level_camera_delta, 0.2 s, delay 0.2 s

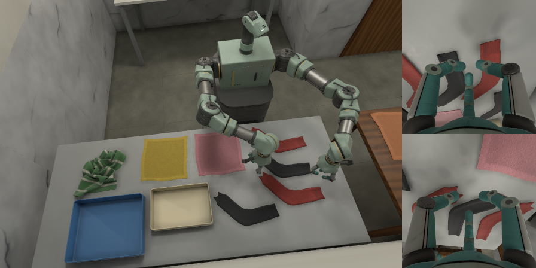R 229 1125 428, 0 100 0, 20 0 98, 43, tips 0 -30 147, 26 15 146, -26 15 146. L 524 1125 376, 3 100 -7, 47 -8 -88, 21, tips 0 23 143, 14 -8 142, -14 -8 142. Base. Camera 2029, -5 88 48, 100 5 0

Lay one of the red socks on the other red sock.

R520523483500500500501t500500500i500500500m500500500 L499524471498520498527t500509503i513492505m487492505 B500500500
